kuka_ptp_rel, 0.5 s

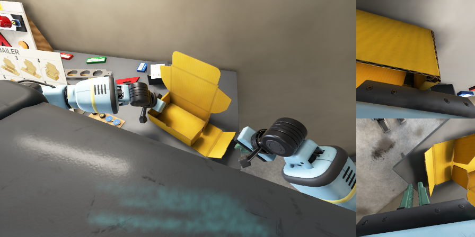R joints 48 33 -54 121 43 -96 80, 390 -118 73, 21 17 -96, 24 94 22, 14. L joints 65 54 -79 106 39 -54 49, 504 257 21, 50 -12 -86, 25 97 1, 9. Torso joints 494. Base. Head 21 56. Camera 110 24 586, 52 20 -83, 35 -94 0

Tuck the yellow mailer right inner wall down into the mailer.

R: PTP_REL {A1 -4.26, A2 -1.63, A3 -2.20, A4 -6.25, A5 -5.19, A6 8.64, A7 -2.49}
R: GRIP(0.0)
L: PTP_REL {A1 -0.01, A2 0.03, A3 0.00, A4 -0.02, A5 0.03, A6 0.06, A7 -0.03}
L: GRIP(8.2)
